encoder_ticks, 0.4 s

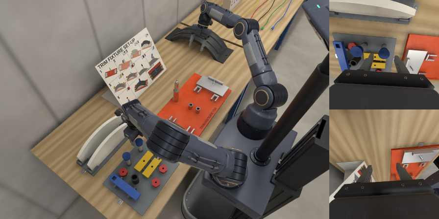R joints 28 54 0 36 5 93 -119, 575 -438 161, -1 43 -90, -100 0 1, 70. L joints 20 31 24 101 -39 57 24, 466 252 128, 0 0 -100, 0 -100 0, 60. Torso joints 578. Base. Camera 62 595 1046, 35 -48 -80, -81 -58 -1
2370,2661,2043,2455,2101,3106,699,70,2280,2404,2315,3194,1602,2697,2321,60,578,0,0,2048

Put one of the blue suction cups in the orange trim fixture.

2370,2661,2043,2455,2101,3106,699,70,2278,2455,2283,3207,1563,2633,2345,60,579,0,0,2048
